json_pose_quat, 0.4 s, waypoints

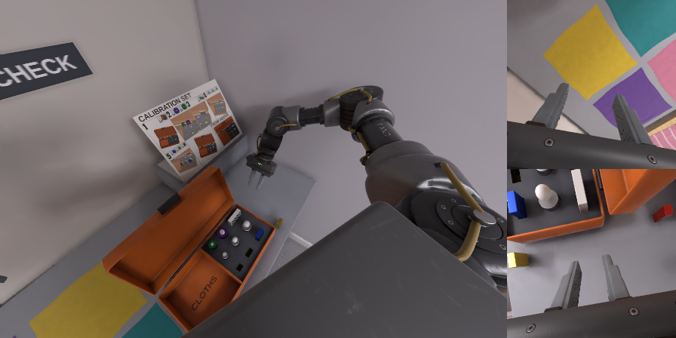R 491 -259 134, -15 44 -89, 89 45 6, 28. L 394 385 322, 0 0 -100, -88 48 0, 58. Base. Head -30 48. Camera 118 -41 711, 58 -33 -74, -50 -87 0
{"right": {"position": [0.491, -0.259, 0.134], "rotation": [0.184, -0.505, -0.830, -0.151], "gripper": 0.028}, "left": {"position": [0.394, 0.385, 0.322], "rotation": [0.001, -0.510, 0.860, 0.000], "gripper": 0.058}, "base": [0.000, 0.000, 0.000], "head": [-0.522, 0.837]}

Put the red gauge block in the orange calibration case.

{"right": {"position": [0.601, -0.196, 0.121], "rotation": [0.244, -0.496, -0.804, -0.217], "gripper": 0.035}, "left": {"position": [0.394, 0.386, 0.321], "rotation": [0.000, -0.510, 0.860, -0.001]}}
